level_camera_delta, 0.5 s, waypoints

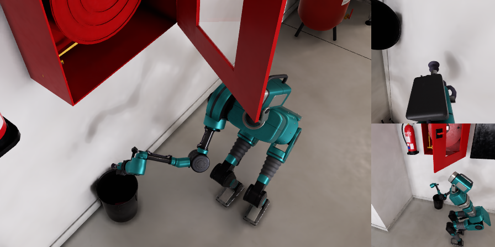R -339 1716 1079, -73 55 41, -66 -74 -17, 40. Camera 2354, 1 79 62, 100 -1 0

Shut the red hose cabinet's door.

R605342452529510527500
